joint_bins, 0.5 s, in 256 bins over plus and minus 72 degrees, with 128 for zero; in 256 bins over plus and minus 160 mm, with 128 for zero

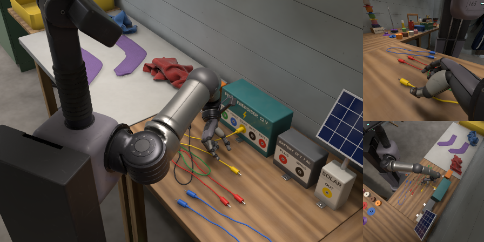R joints 105 7 16 64 146 100 54, 427 -236 54, -23 -70 -67, -95 31 0, 31, tips 13 9 104, 13 69 105, 5 37 62, -9 34 56. Torso joints 761. Base. Camera -512 -517 974, 71 32 -63, 42 -91 0

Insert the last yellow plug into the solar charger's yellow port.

121 136 124 129 123 119 125 60 128 134 128 128 121 128 128 128 128 128 128 128 128 128 128 128
